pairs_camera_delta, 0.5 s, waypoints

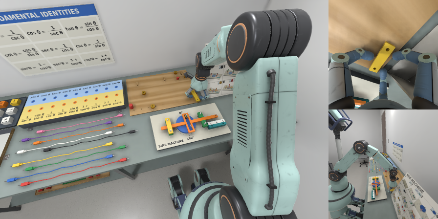R 194 -84 803, 5 53 84, 95 -29 13, 46, tips 0 -31 132, 27 16 133, -27 15 133. Base. Camera 635, 0 -55 -84

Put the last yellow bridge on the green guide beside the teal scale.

position x=+0 y=+2 z=+3 rotation rx=+0.1 ry=+0.0 rz=+0.0 grip=-10 thumb thumb_x=+0 thumb_y=+3 thumb_z=+1 index index_x=-5 index_y=-3 index_z=+0 middle middle_x=+5 middle_y=-3 middle_z=+0 | base forward=+0 left=+0 turn_left=+0.0
